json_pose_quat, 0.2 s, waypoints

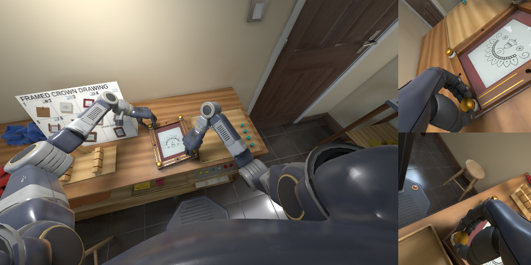R 379 -55 856, 0 0 -100, -50 86 -1, 17, tips 15 29 124, 24 61 126, 6 62 125, -10 43 56, -22 41 51. L 594 159 855, -1 0 -100, -13 99 0, 18, tips 15 -30 124, 24 -63 126, 6 -62 126, -10 -43 56, -22 -42 51. Base. Head -13 57. Camera 102 -15 1467, 52 -12 -84, -22 -97 0
{"right": {"position": [0.379, -0.055, 0.856], "rotation": [0.002, -0.261, 0.965, -0.002], "gripper": 0.017, "thumb": [0.015, 0.029, 0.124], "index": [0.024, 0.061, 0.126], "middle": [0.006, 0.062, 0.125], "ring": [-0.010, 0.043, 0.056], "little": [-0.022, 0.041, 0.051]}, "left": {"position": [0.594, 0.159, 0.855], "rotation": [0.003, 0.065, -0.998, 0.002], "gripper": 0.018, "thumb": [0.015, -0.030, 0.124], "index": [0.024, -0.063, 0.126], "middle": [0.006, -0.062, 0.126], "ring": [-0.010, -0.043, 0.056], "little": [-0.022, -0.042, 0.051]}, "base": [0.000, 0.000, 0.000], "head": [-0.227, 1.000]}

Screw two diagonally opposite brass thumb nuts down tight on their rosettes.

{"right": {"position": [0.379, -0.056, 0.856], "rotation": [0.001, -0.171, 0.985, -0.002], "gripper": 0.003, "thumb": [0.016, 0.039, 0.121], "index": [0.023, 0.053, 0.124], "middle": [0.006, 0.057, 0.123], "little": [-0.021, 0.041, 0.051]}, "left": {"rotation": [-0.002, 0.047, -0.999, -0.001], "gripper": 0.003, "thumb": [0.015, -0.032, 0.124], "index": [0.024, -0.062, 0.126], "middle": [0.006, -0.061, 0.126]}, "head": [-0.225, 0.999]}
